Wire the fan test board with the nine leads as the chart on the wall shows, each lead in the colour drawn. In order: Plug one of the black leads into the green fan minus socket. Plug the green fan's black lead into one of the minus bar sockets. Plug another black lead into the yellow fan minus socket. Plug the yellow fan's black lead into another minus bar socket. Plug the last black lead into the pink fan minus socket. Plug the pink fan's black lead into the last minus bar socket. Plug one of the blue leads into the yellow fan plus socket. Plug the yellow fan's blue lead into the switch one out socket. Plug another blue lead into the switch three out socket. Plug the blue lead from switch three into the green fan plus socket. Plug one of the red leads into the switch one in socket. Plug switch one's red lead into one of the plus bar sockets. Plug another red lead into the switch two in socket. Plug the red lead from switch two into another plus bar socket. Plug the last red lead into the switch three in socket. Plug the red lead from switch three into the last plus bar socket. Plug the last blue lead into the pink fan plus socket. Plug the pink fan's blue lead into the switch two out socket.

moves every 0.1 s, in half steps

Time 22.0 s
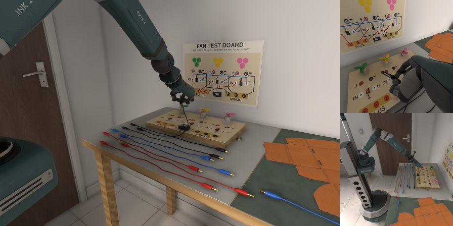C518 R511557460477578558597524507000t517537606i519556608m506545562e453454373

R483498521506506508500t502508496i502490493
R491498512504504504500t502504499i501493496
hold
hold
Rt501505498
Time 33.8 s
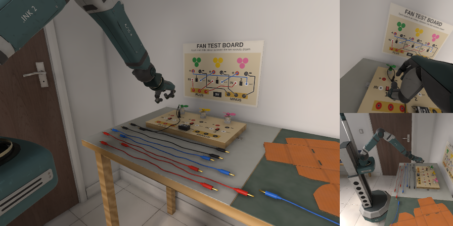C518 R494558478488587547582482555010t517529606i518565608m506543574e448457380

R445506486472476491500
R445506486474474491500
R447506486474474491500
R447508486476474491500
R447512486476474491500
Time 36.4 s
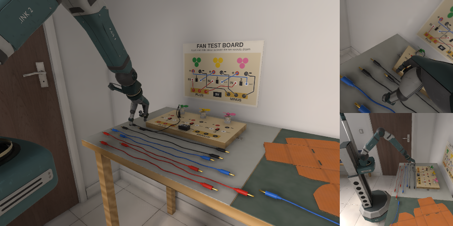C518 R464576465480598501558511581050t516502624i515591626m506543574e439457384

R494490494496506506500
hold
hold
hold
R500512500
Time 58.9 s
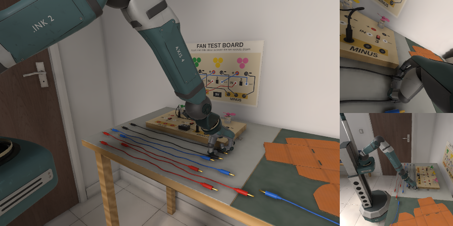C518 R543592412495599512592500538010t518529606i518565607m506544574e477468364

hold
hold
hold
hold
Rt500505500i500495500
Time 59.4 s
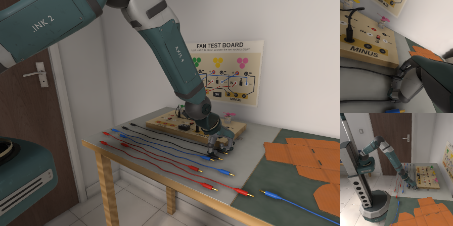C518 R542592412495599512592500538010t518529606i518565607m506544574e477468364

hold
hold
Ri501495500
hold
Rt500501500i501495500
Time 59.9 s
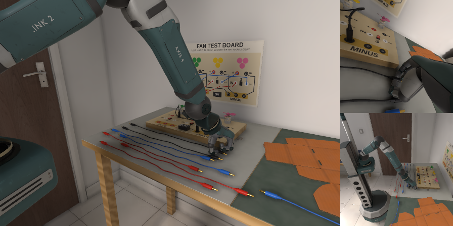C518 R542591412495599512592500538002t518534606i519558608m506544574e477468364

Rt500499499i500500499
Rt500501498i500498498m500500498
Rt500502498m500500497
R500500500498496498500t500504499i500497499m500500497
R500498498494492496500m500500497
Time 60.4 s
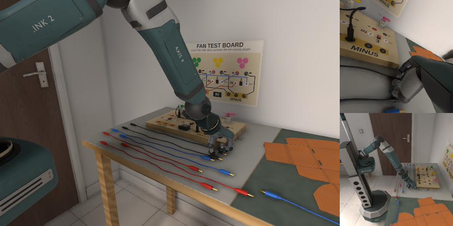C518 R542592412496599511592500540001t518535605i519557607m506544571e477468364

R498498498490484492500i500497499m500500497
R496500496487478487500i501496499m500500497
R494500496485472485500t501503499m500500497
R494500494483470485500t501504499m500500497
R494500494483470485500m500500497
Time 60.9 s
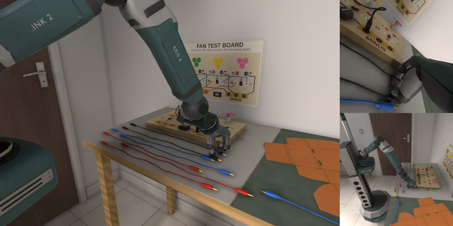C518 R542591410506600498580496560000t518535606i519556608m506544567e476467364

R494500496483470485500m500500497
R494500496483470485500
R494500498481470483500i500496498m500501498
R494500496481470485500
R494500494483472485500t499502499i500497499
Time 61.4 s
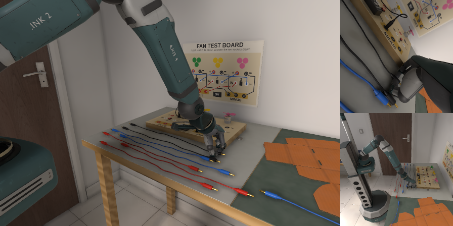C518 R541591409523596486561498579000t519535606i519556608m506545563e475466364

R494502496487478487500m500500501
R496502496490484492500
R498502496492490494500m500499502
R500502498496494496500
Rt500503499m500500501
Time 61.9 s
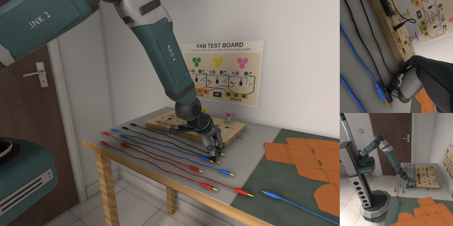C518 R541591408531593482551499586000t518535606i519556608m506544565e474466365

Ri501496498
Rt500504498m500501499
Rm500501498
hold
hold
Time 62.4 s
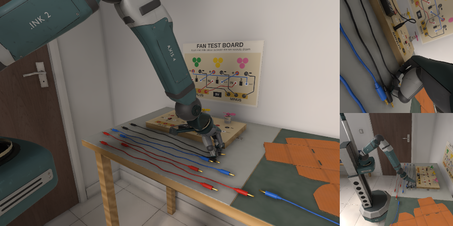C518 R541591408531593482551499586000t518535606i519556608m506545564e474466365

hold
Rt500505498i501494497
R498500500t501509496i502490495m500500501
R498494500t501513493i502487492
R500488500t501511494i502489493m500500499
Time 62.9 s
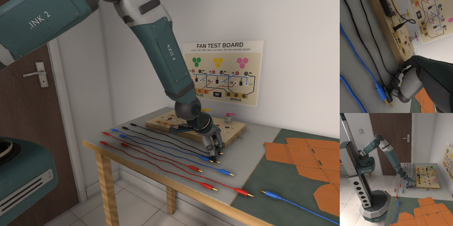C518 R540590408531593482551500586000t518536605i521556608m506545564e474465364

R502480500t501507497i500492496
R502470500t501505499i500494497
R500460500
R500458498
R500472500t500506497
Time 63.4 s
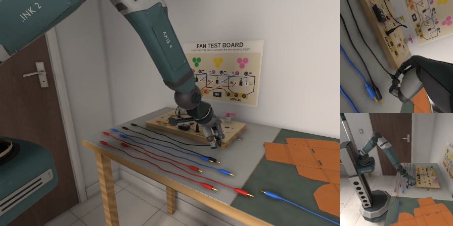C518 R541581408531593482551499586000t518536606i520556608m506545563e471460362

R500490500
hold
hold
hold
hold
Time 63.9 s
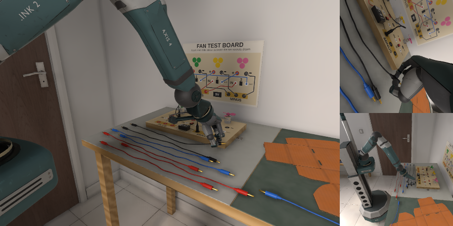C518 R541581408531593482551499586000t518536606i520556608m506545563e470459362

hold
hold
hold
hold
hold
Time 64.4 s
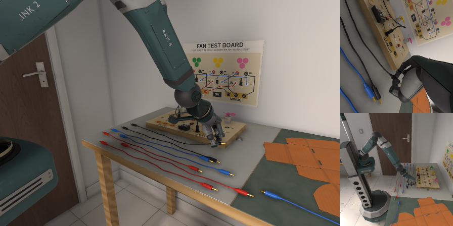C518 R541581408531593482551499586000t518536606i520556608m506545563e470459362

hold
hold
R500496500t501506498i500493496
R500486500502504502500
R500472500508510502500
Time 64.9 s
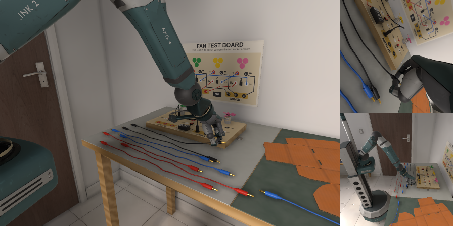C518 R541580408530594482552499585000t518536606i519556608m506545563e470459361

R500452498516518505500
R500436498520524507500
R500428500524526507500
R500428504526526509500
R501436514526526509500
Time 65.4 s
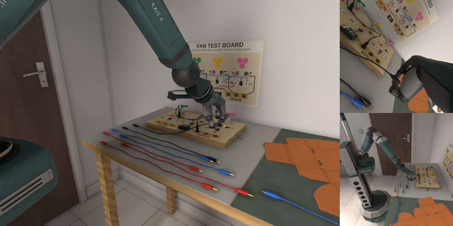C518 R540563409521598496570487570000t518536606i519556608m506545563e462450356

R501446526528524509500
R500462544530524511500
R499474560530522511500
R499488574532518511500t501507497
R498496580532518511500t502508496i502492494
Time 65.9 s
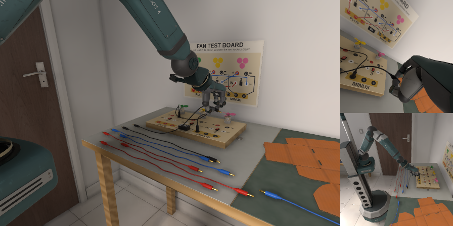C518 R540555424513597520584479550000t518536606i519556608m506545563e460449357

R496502584531518513500t502509496i502490494
R496502586531516515500t501511495i502489493
R496502586531516515500t501512494i502488492
R498502586533516515500t501513493i502487491
R498500584533516515500i499486490
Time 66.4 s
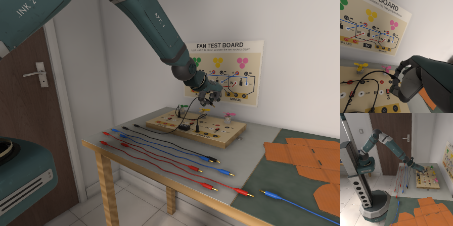C518 R539555445505590543593480532000t518537606i522556608m506545563e462456366

R496502584531514517500
R496502582531514517500i502486491
R496502582531514517500
R496500582531514519500
R498504580531514519500
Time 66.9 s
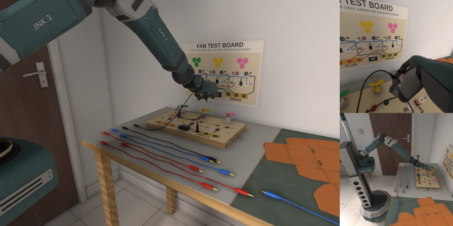C518 R538555470498574568599491513000t518536606i519556608m506545563e464466376

R499520578529512519500
R499538570525512517500
R498562544517508513500
R499578516
R496574498
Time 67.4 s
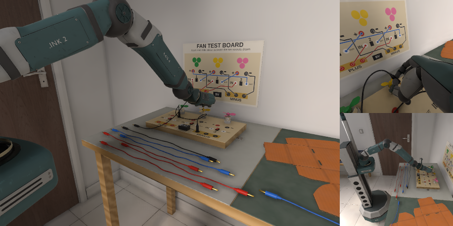C518 R538567482495562578600500506000t518536606i519556608m506545563e468481385

R492558492
R490542490
R492530490
R496518494
R498508496
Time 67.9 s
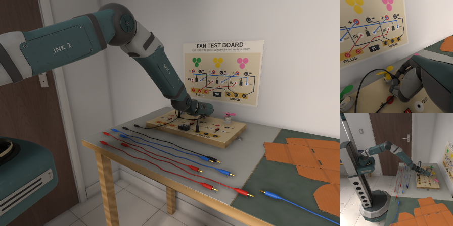C518 R536577480495562579600500506000t518537606i519556608m506545563e469486387

hold
hold
hold
R498500502
hold
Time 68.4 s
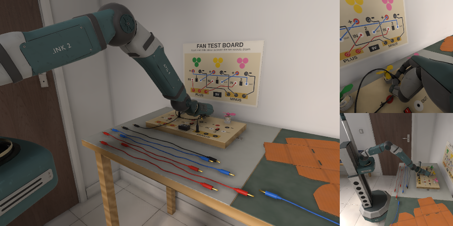C518 R536577480495562579600500506000t518537606i519556608m506545563e469486387

hold
hold
R500506502500500500500
R498512500
R494510496
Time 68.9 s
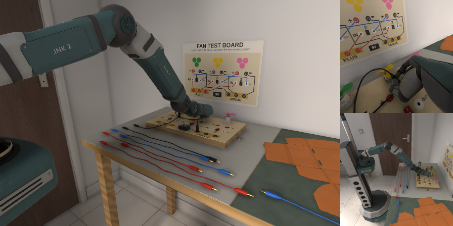C518 R536579480495561579600500506000t518537606i519556608m506545563e469487387

R488506489
R485502483
R483500477
R483498477
R481500477
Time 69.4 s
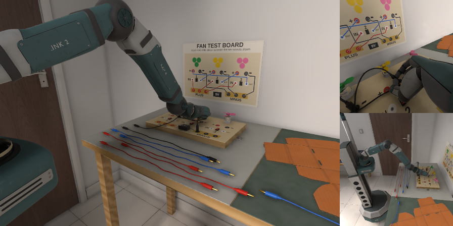C518 R531579475495562579600500506000t518537606i519556608m506545563e468483386

R481500479
R485500483
R502500502
R519498523
R527500531
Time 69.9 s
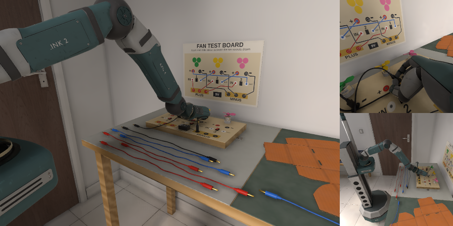C518 R532579475495562579600500506000t518537606i519556608m506545563e468482386

R525500527
R517498519
R511500513
hold
hold
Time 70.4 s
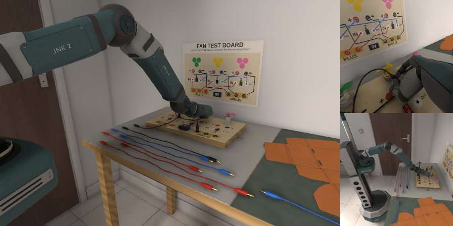C518 R535579479495562579600500506000t518537606i519556608m506545563e469487387

hold
R502500500
R502502500
R500504500
R500506500
R500506500
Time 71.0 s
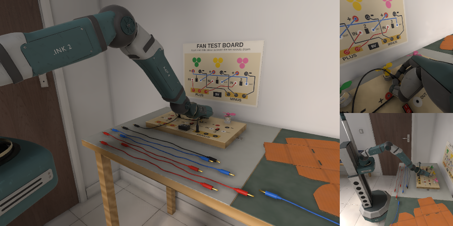C518 R535580479495562579600500506000t518537606i519556608m506545563e469487387

R500506500
R500506500
hold
hold
hold
R500500496
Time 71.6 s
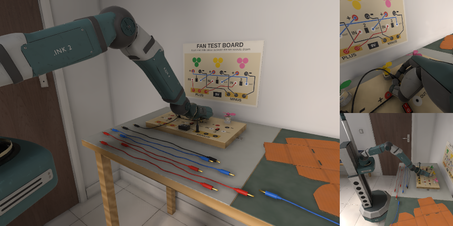C518 R535580479495562579600500506000t518536606i519556608m506545563e469488387

R500498494500500498500
R500498492
R500500490500500498500
R501500488
R501500486500500498500
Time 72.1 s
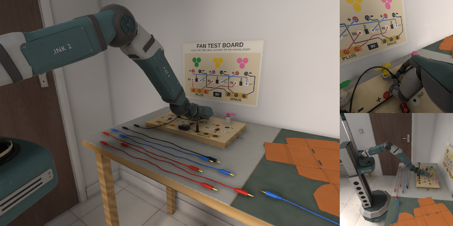C518 R535580478496562579600498506000t519536606i519556608m506545563e469487387

R501502488t501514492
R501502488500500498500
R501504486
R499504486498500498500
R498506492492496496500
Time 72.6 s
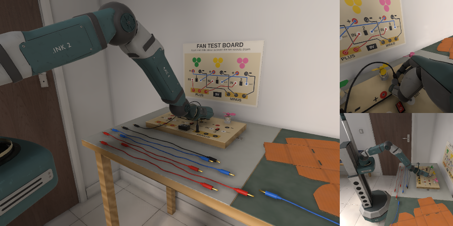C518 R536580476498561579600496506000t520536606i519556609m506545563e470486386

R500508496484492493500
R500508500482490493500
R500508500484490493500
R498506500490494496500
hold
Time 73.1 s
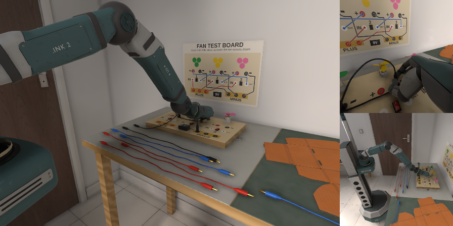C518 R536581475497570571599491513000t520536606i519556609m506545563e470486386

R498504498
R498504498
hold
hold
hold
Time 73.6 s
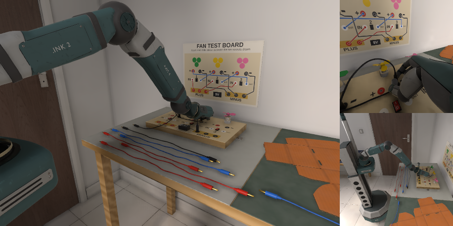C518 R536581475496571571599491514000t520536606i519556609m506545563e469485386

hold
hold
hold
hold
hold
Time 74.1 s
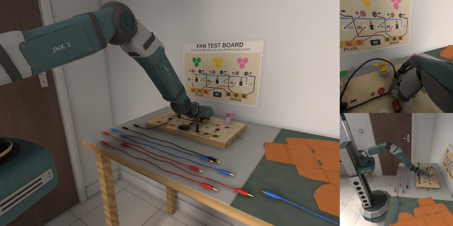C518 R536581475496571571599491514000t520536606i519556609m506545563e469485386

hold
hold
R500504496
hold
hold
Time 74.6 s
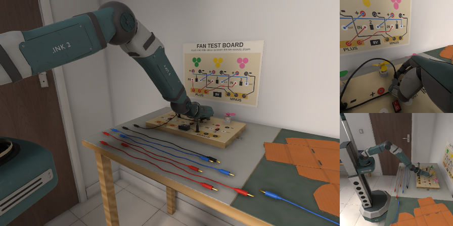C518 R536581475497571571599491514000t520536606i519556609m506545563e470485386

hold
hold
hold
R500502500t499513493i503486491m500500501
R500498502t498507496i501493495m500499504
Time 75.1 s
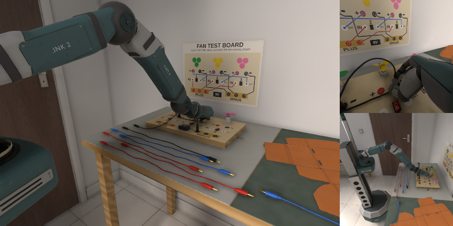C518 R536581475496571571599491514000t520536606i518556609m506545563e470486386

R498496500494496498500t498498500i500503498m500498508
R498492500488492495500t497495500i499507499m500499506
R500486500478488493500t498494500i499507499m500500504
R502484500472484491500m500500502
R500486502470480491500t500498500i500501500m500500502
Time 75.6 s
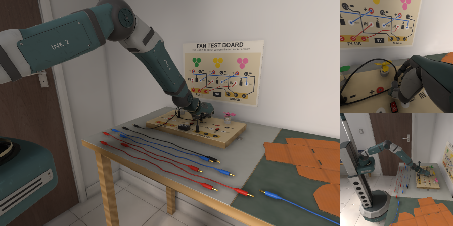C518 R535580475495578562597490521007t517531606i518563607m506544570e469483385

R498486502468478491500m500500502
R500486500470478491500t500501500m500500502
R500486500470478493500m500500502
R500490500470478493500m500500502
R500494502470476493500
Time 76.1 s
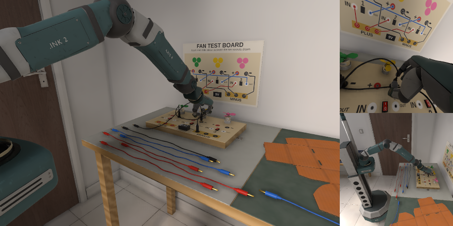C518 R535577474492593535589492544007t517531606i518563607m506543573e468481385

R500498502472474493500
R500498504474476495500
R500498504480480497500
R502500500486486497500
R502502500492492498500
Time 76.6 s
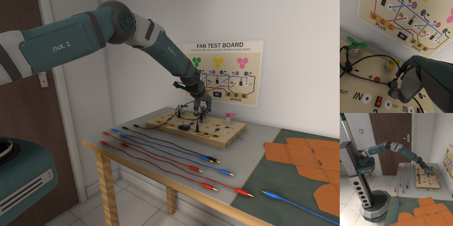C518 R535577474491599513579499562007t517531606i518563607m506543574e469485387

R502500500496496500500
hold
hold
hold
R498498500
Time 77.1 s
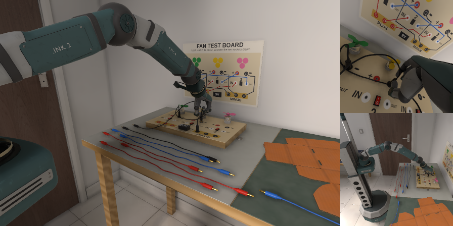C518 R536577474491599511578500563007t517531606i518563607m506543574e469486387

R498496500
hold
hold
hold
Rt500504500i500496500
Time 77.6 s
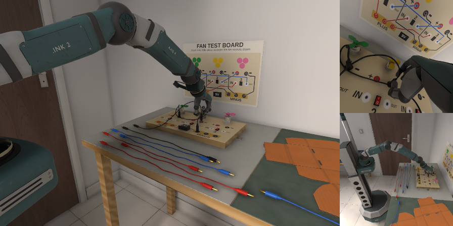C518 R535576474491599511578500563007t517531606i518563607m506543574e469485387

hold
Rt500504500i500495500
Ri500495500
Ri500495500
Rt500497500i501495500
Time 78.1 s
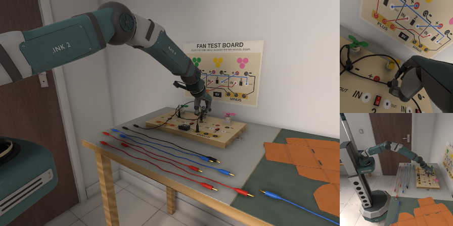C518 R535576474491599511578500563000t517536606i518557608m506543574e469485387

Ri501495500
Rt500498500i500499500
Rt501506498i501496497m500500499
R500500500t502515493i502489492m500500497
Rt503522487i504482486
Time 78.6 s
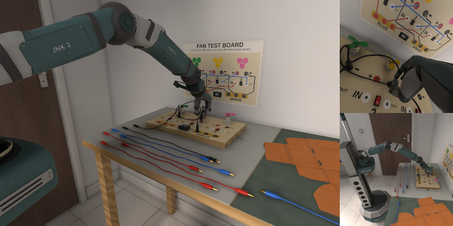C518 R536576474491599511578500563000t518536606i519554607m506543573e469486387

Rt503523485i504480484m500500497
Ri504479484m500500497
Rm500500497
R500502500t503523484i505478483m500500497
R500504500t503524483i505478482m500500497
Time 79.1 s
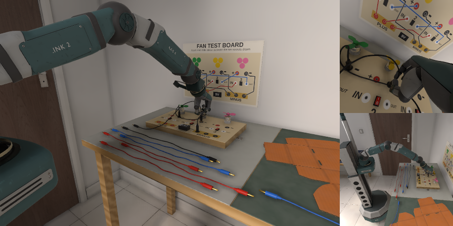C518 R536576474491599511578500563000t518537606i519554608m507543568e469485387

R500506500
R500510498m500500497
R500512498
R500512498
R500514500i506477482m500501498
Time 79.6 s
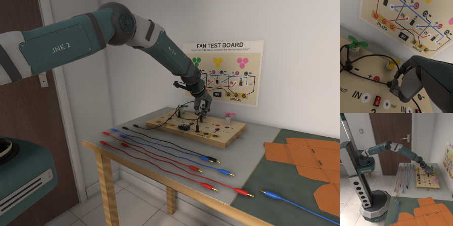C518 R536576474492599511578499563000t518537606i519554608m507543564e469486387

R500518500
R500520498
R500520498
R498522498
R498520500
